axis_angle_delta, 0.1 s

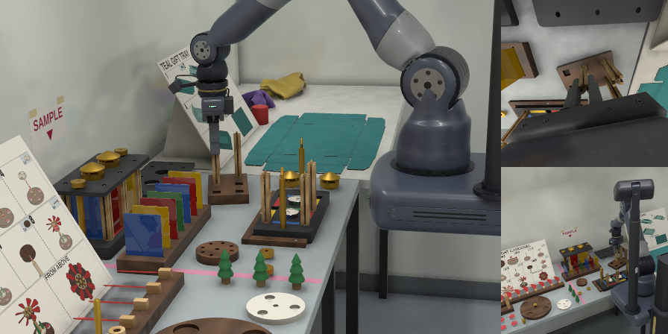R 535 -99 109, 0 1 -100, 26 -97 -1, 16. Base. Camera 36 1616 620, 23 -93 -30, -97 -23 -3

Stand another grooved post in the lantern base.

gripper: 0.0
base: 0.0 0.0 0.0
